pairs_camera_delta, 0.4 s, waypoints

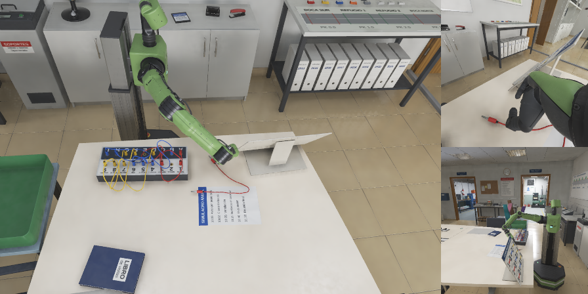R 15 34 1551, -37 27 89, 81 -38 45, 13, tips 17 27 106, 17 67 108, 6 43 74, -10 40 66. Base. Camera 1358, 8 -63 -77

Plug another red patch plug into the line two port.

position x=-11 y=+53 z=+72 rotation rx=+1.3 ry=-0.3 rz=+0.3 grip=+1 thumb thumb_x=+0 thumb_y=+0 thumb_z=+0 index index_x=+0 index_y=+0 index_z=+0 middle middle_x=+0 middle_y=+0 middle_z=+0 ring ring_x=+0 ring_y=+0 ring_z=-1
